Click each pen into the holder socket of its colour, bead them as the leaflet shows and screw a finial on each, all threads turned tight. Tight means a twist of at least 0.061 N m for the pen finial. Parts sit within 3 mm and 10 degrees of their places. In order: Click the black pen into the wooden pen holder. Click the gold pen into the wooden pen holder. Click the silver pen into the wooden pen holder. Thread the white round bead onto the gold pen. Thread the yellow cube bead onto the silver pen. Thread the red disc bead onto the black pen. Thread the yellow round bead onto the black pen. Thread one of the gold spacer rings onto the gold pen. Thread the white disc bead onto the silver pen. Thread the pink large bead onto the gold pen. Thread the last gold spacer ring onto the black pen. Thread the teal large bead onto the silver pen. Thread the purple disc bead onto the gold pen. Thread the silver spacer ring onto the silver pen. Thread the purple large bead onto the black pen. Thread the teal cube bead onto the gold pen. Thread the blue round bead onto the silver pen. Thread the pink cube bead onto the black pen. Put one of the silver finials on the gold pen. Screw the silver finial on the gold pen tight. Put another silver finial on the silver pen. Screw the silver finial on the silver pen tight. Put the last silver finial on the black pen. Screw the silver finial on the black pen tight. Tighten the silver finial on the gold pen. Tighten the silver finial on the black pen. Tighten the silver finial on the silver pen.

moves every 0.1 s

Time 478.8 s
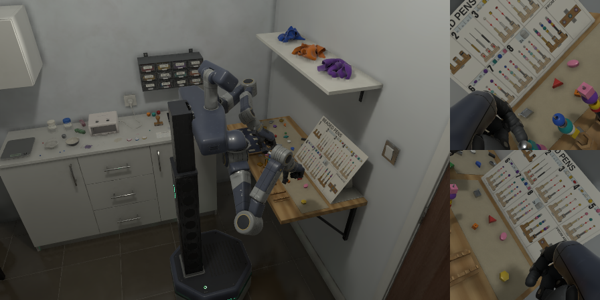C535 R573752549500600500569500573013t517527606i518566608m506543574r490540566l479539559e524756487 L556765627500600501400500494001t517465606i518443608m506455563r490458556l478458551e532708704

L499500501499504500500
L499500501500504500500
L499500500500504500500
L499500500500503500500
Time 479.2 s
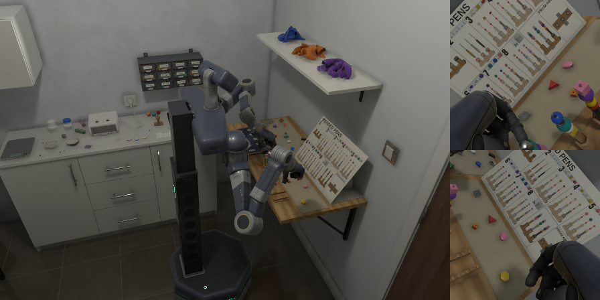C535 R573752549500600500569500573013t517527606i518566608m506543574r490540566l479539559e524756487 L556765627500600500400500500001t518465606i518443608m506455563r490458556l478458551e530709706

L499500501500504500500
L499500500500504500500
L499500500500504500500
L499500501500504500500
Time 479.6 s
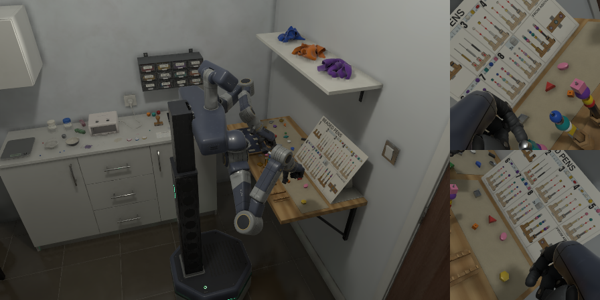C535 R573752549500600500569500573013t517527606i518566608m506543574r490540566l479539559e524756487 L556765628500600500400500506001t518465606i518443608m506455563r490458556l478458551e528709708

L499500500500504500500
L499500500500504500500
L499500500499503500500
L499500500499503500500
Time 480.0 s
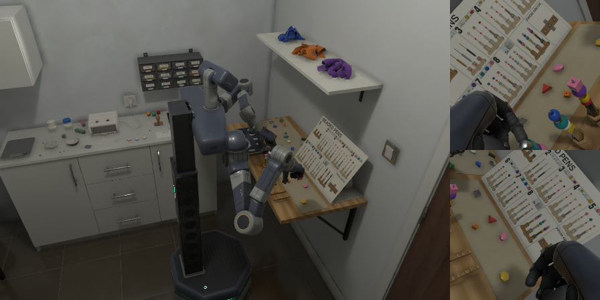C535 R573752549500600500569500573013t517527606i518566608m506543574r490540566l479539559e524756487 L556765628500600500401500511001t519465606i518443608m506455563r490458556l478458551e526710710

L499500500500504500500
L499500500500504500500
L499500500500503500500
hold
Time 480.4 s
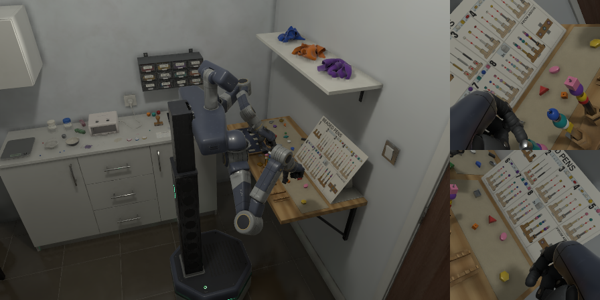C535 R573752549500600500569500573013t517527606i518566608m506543574r490540566l479539559e524756487 L556765628500600500401500516001t519465606i518443608m506455563r490458556l478458551e524711711

L499500500500501500500
L499500500500502500500
Lt499484490i504517489
L499500500500501500500
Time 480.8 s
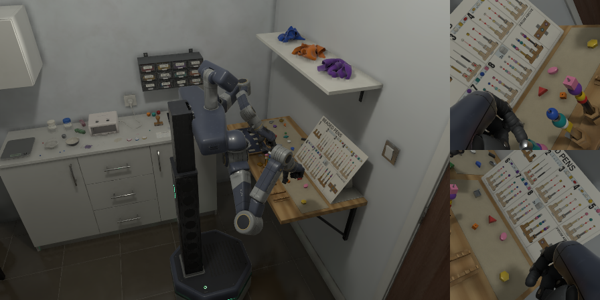C535 R573752549500600500569500573013t517527606i518566608m506543574r490540566l479539559e524756487 L556765628500600500402500518001t519465606i518443608m506455563r490458556l478458551e524711712

L499500500500501500500
L498500500500502501500
hold
L499500500500501500500
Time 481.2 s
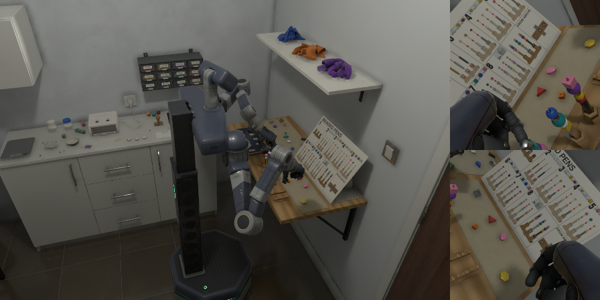C535 R573752549500600500569500573013t517527606i518566608m506543574r490540566l479539559e524756487 L556765628500600500402500520001t519465606i518443608m506455563r490458556l478458551e523711712

Lt499486492i503515490r500499499l500500499
L498500500500502500500t498488493i503514491
Lt498493495i502510494m500499499
Lt498492495
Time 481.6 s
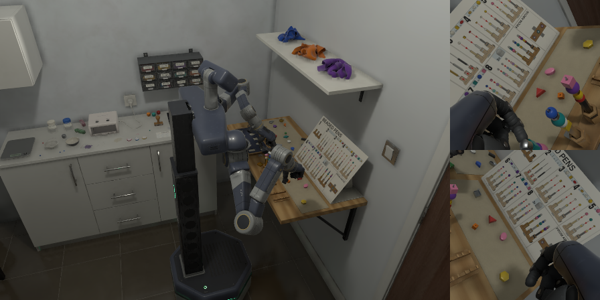C535 R573752549500600500569500573013t517527606i518566608m506543574r490540566l479539559e524756487 L556765628500600500402500522001t518465606i519443608m506455562r490457555l478458550e522712713

L499500499500501500500t499490495i502512493
L499500500500502500500t500488494i503513492m500500501
L498500500500502500500t500486493i503515491
L499500500500502500500t500488493i503513491
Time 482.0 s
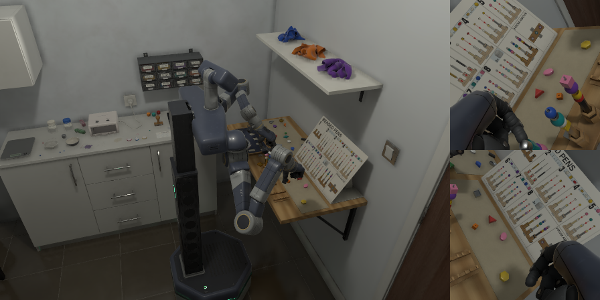C535 R573752549500600500569500573013t517527606i518566608m506543574r490540566l479539559e524756487 L556765628500600500403500524001t517465606i518443608m506454562r490457555l478458550e522712713

L499500500500503500500t500490495i503512493
L499500500500503500500t500488494i503513492
L499500500500503500500t500490495i503512493
Lt500488494i503513492
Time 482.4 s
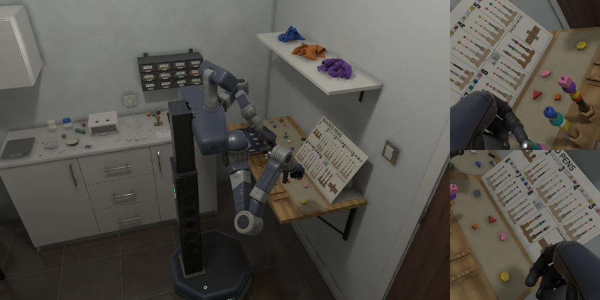C535 R573752549500600500569500573013t517527606i518566608m506543574r490540566l479539559e524756487 L556765628500600500404500528001t517465606i518443608m506454563r490457555l478458550e521713714

Lt500490495i503512493
Lt499494497i502509495m500500499
Lt500493496
Lt500494497i502507496
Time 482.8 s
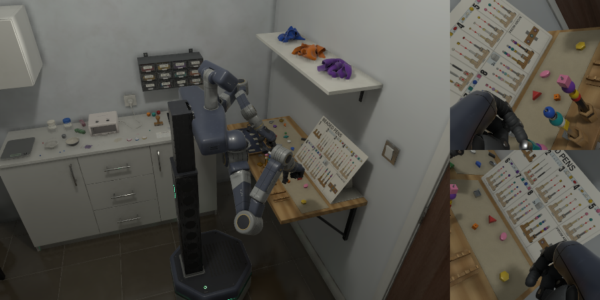C535 R573752549500600500569500573013t517527606i518566608m506543574r490540566l479539559e524756487 L556765628500600500404500529001t517465606i519443608m506454562r490457555l478458550e520713714

Lt500498499i500502499m500500501
Lt500501500i499499500m500500501
Lt500502500i499498500
Lt500504500i499496500
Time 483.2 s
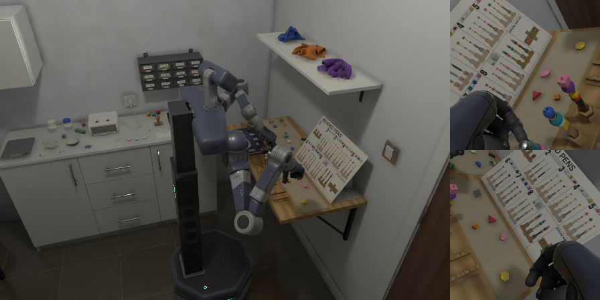C535 R573752549500600500569500573013t517527606i518566608m506543574r490540566l479539559e524756487 L556765627500600500404500529003t517466606i518442608m506454563r490457555l478458550e521713714

Lt500505500i499495500
Lt500509502i499488500m500501505r500501502l500501501
Lt500506502i499491500m500501506r500502506l501502505
Lt500504500i499495500m500500506r500504506l500502504
